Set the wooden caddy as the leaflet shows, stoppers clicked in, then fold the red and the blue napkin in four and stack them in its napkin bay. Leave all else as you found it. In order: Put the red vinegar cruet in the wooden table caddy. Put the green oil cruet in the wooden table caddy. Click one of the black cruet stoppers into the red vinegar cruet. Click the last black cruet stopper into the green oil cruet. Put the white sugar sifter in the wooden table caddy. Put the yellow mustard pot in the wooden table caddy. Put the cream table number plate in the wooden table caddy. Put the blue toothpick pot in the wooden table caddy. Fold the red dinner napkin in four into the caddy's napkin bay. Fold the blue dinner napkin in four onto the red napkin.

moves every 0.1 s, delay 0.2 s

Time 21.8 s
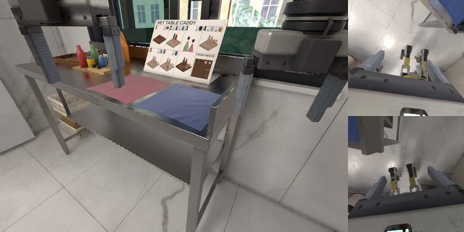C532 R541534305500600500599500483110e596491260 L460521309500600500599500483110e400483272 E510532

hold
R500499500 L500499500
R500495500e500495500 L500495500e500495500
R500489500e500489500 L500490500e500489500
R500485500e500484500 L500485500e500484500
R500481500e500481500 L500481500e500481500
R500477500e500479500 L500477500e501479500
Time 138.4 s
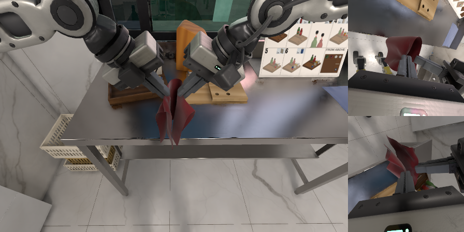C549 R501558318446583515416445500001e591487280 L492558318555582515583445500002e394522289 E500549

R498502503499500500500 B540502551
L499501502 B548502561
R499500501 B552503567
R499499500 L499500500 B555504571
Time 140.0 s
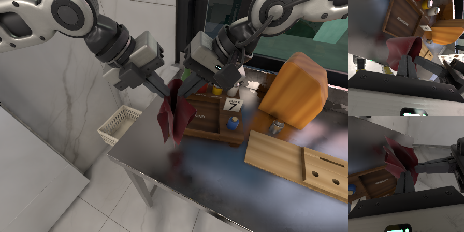C549 R501558318446583515416445500001e592487280 L492558318555583515583445500002e394522289 E500549

hold
hold
hold
hold
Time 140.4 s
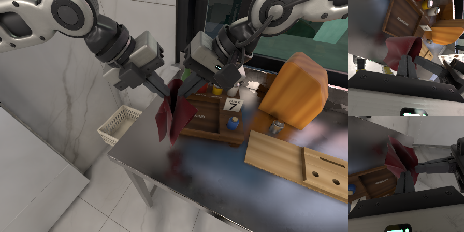C549 R501558318446583515416445500001e592487280 L492558318555583515583445500002e394522289 E500549

hold
hold
hold
hold
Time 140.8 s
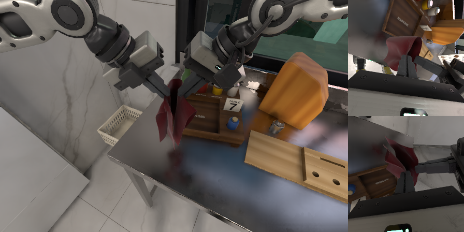C549 R501558318446583515416445500001e592487280 L492558318555583514583445500002e394522289 E500549

hold
hold
hold
hold
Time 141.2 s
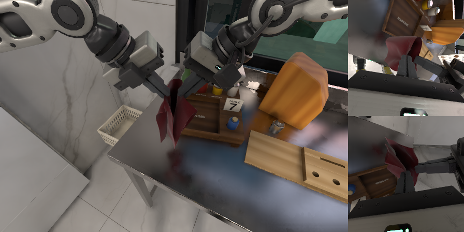C549 R501558318446583515416445500001e592487280 L492558318555583514583445500002e394522289 E500549

hold
hold
hold
hold
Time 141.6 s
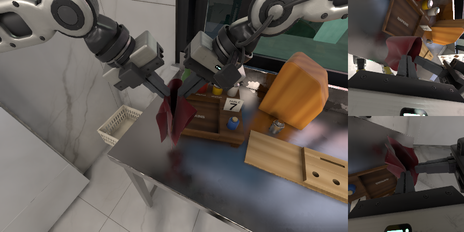C549 R501558318446583515416445500001e592487280 L492558318555583515583445500002e394522289 E500549

hold
hold
hold
hold
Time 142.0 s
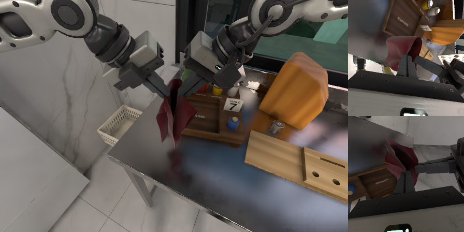C549 R501558318446583515416445500001e592487280 L492558318555583515583445500002e394522289 E500549

hold
hold
hold
hold
hold
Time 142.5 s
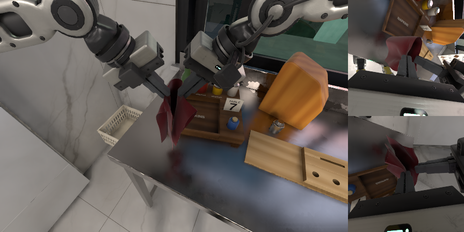C549 R501558318446583515416445500001e592487280 L492558318555583514583445500002e394522289 E500549

hold
R511500510500502500500 L511500511500502500500
R521500520500504500500 L522500521500503500500
R528501524500504500500 L528501525500504501500
R529501522500504500500 L528501523500504500500
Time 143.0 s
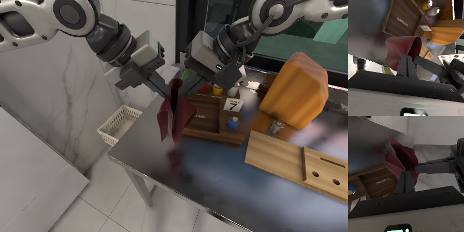C549 R504558321446583516416445502001e595489279 L495558321555582513583445498002e399523293 E500549

R528500521500504500500 L528500522500504500500
R528500521500505500500 L528500522501504500500
R529501521500505500500 L529501523501504500500
R529502521500504499500 L529501522500504499500
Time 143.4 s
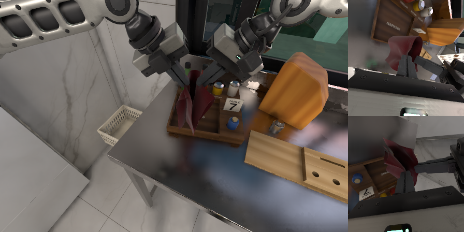C549 R515558329447583519417445506001e600494277 L506558330555583510583445494002e409523298 E500549

R528501521501504499500 L529501522500504499500
R528501521501505500500e511514496 L529502522501504500500e537498508
R529503520500505500500 L529502521501504500500
R528506518500504500500 L528505519501504500500
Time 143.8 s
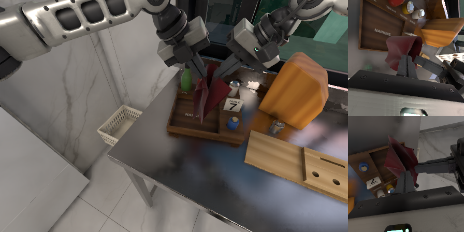C549 R529558339449583523417445513001e606500275 L520559341556583506583445487002e429524304 E500549

R520517511 L520517512
R511529503 L511528504
R505535499 L505535500
R503536499 L502536499
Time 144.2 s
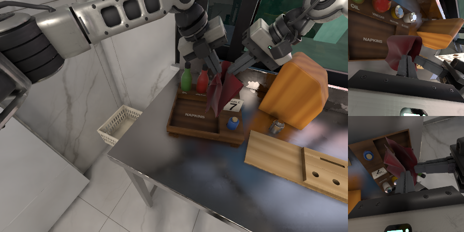C549 R539564346450583525418445516001e608505274 L530564347556583504582445483002e440528305 E500549

R501535500e501517506 L501536500e500517499
R498533501e499517507 L498534501500500499500e497516498
R492529501500501498500e493511511 L492532501499500498500e493517498
R487526502500501497500e487506516 L486529502499500497500
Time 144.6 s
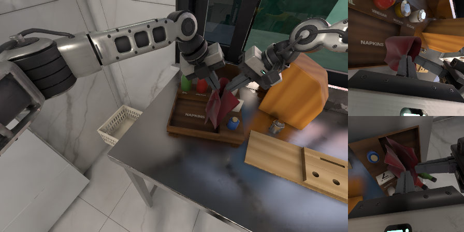C549 R540579345450583525418445516001e608512277 L531579347556583504582445483002e440536305 E500549

R482524503499500497500e483503519 L483526503499500497500
R480522504499500496500 L481524504499500497500
R480520505499500496500e481507519 L480523505499500496500
R479519504500500496500e482510517 L478522504500500496500
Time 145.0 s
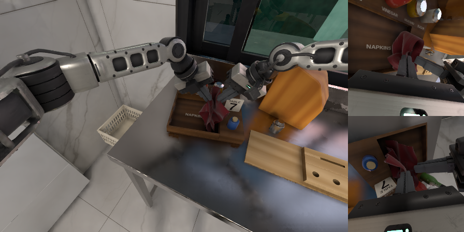C549 R534591347453585525416449517001e602514285 L526592348560580503580442484002e434543303 E500549

R480517504500500497500e479505517 L479520504500500497500
R479515504500500497500e478502516 L480518504499500497500
R479513504499500497500e476502516 L479517505499500497500
R479513505499500496500e475502515 L478516504499500497500
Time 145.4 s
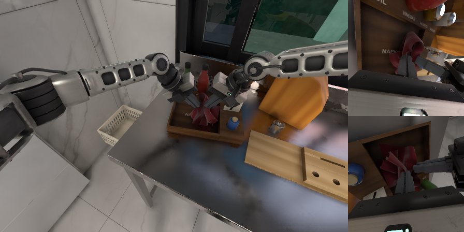C549 R525598349458587524413453518001e593517292 L517601350564577502576437484002e428550301 E500549

R478511505499500496500 L477514504499500497500
R479509504500500497500 L478512505500500498500
R487505503 L486507503500500499500
hold
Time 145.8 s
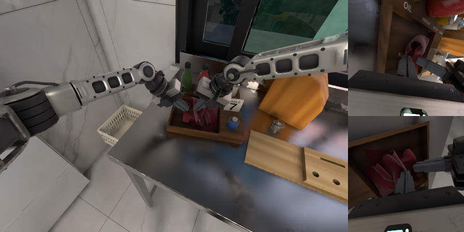C549 R515604350463590523411458518001e582518298 L507607352567574501573434485002e422554298 E500549

hold
hold
hold
L500500500500500500512
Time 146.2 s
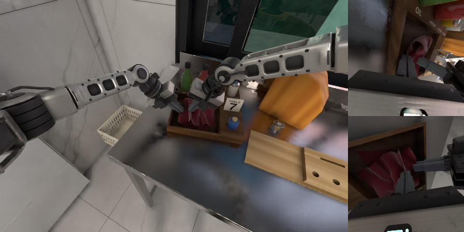C549 R513605351463590523411459518001e581518299 L504608353567574501573434485002e422555297 E500549

hold
hold
R500500500
L499499500
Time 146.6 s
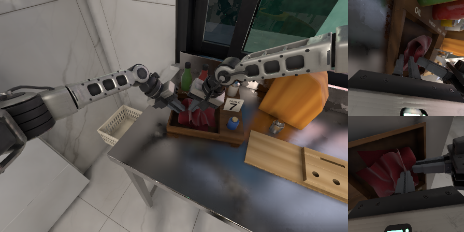C549 R513605351463590523411459518001e581518299 L505608353567574501573434485014e422555297 E500549

L495492500
L489482500
L478471501
R499500500499500498500 L469463503
R493503501498500492500e482499507 L464458504
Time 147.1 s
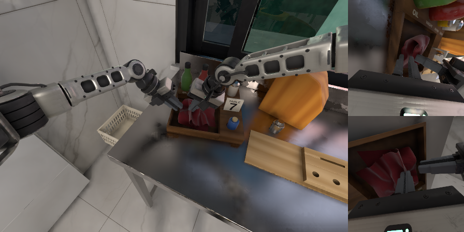C549 R513605351463590523411459518001e581518299 L499601353567574502573434485014e416551297 E500549

R486505503497500486500e468500511 L465459502500501500503
R486505503497500483500e460499512 L469464494501504501500
R490505502497500482500e460498509 L475470485503507502503
R493504502497500482500 L480474476505512504500
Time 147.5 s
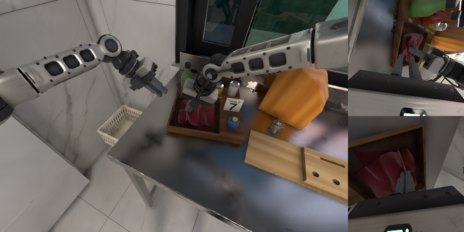C549 R509606352479596519405476519001e570518302 L485584353567574501573434483017e405543294 E500549

R494505501496501483500 L482477469507515506504e478482489
R494504501496500483500 L482477465507517506500
R493503501497500482500 L482477462507517506504
R493503502497500482500e461518498 L482476462507517506500
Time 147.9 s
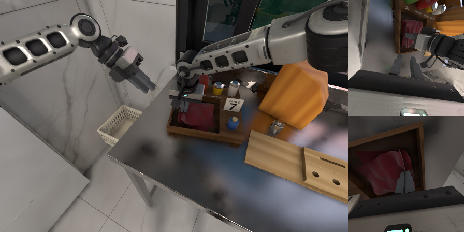C549 R506608352505599514402502520001e552519305 L476573340561579495572442462023e395536289 E500549

R495503501497500484516e467524498 L482476462508517507503
R499501500498500490500 L482476462508517507500
R502499499 L482476463507517506504
R504499499 L482477463507517506500
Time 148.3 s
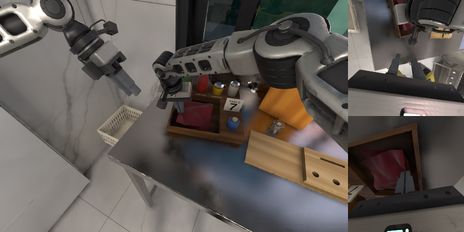C549 R504609353526596510405524520017e539527304 L468563324551586491565455438030e387531282 E500549

R503497499 L484479466506516506500
R499483499 L490487479504510504500
R496467498
R498462493500499500500
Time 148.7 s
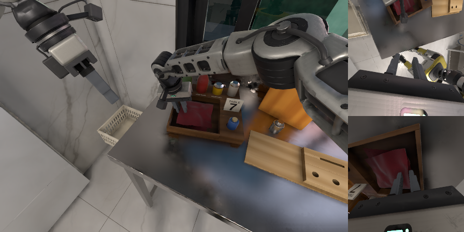C549 R505606352527596510405525519017e540524304 L461555310542590490554467422034e382527277 E500549

R503465488499497500503
R510469484499492501500
R516472479498486502503
R520473475498483502500
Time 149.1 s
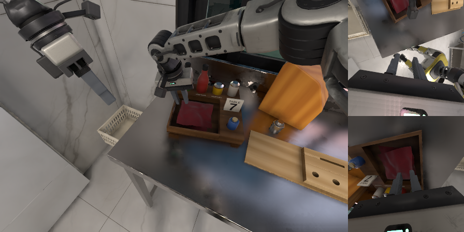C549 R506591348526596511404524514020e547512303 L461555310542590490553467422034e382527277 E500549

R522472472498483502500
R523471471498483502500
R524471471497483502505
R524471470497483502500
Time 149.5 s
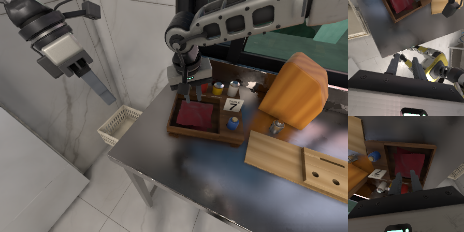C549 R515579336519597515403521488023e565499299 L461555310542590490553466422034e382527277 E500549

R524471470498483502503
R524470470498483502500
R524471471497483502500
R523472471497483502500
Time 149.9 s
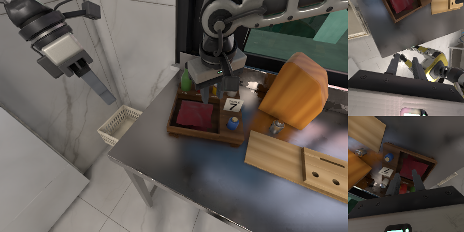C549 R525566323512598517409517463031e584492289 L461555310542590490553466422034e382527277 E500549

R521474473498484502500e532495471
R514484483498490501500
R505495494499497500503
hold
